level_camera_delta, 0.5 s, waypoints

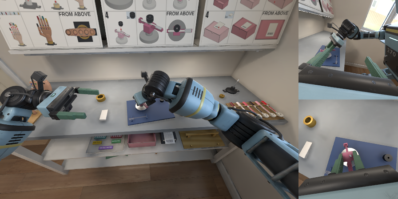R -42 371 385, -33 82 47, 81 -1 59, 29. L -213 256 258, 99 11 3, 3 -4 -100, 110. Base. Head -1 43. Camera 1210, 0 68 73, 100 0 0

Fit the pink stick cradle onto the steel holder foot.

R500503502500556501489 L500500500 B500500500 E500499
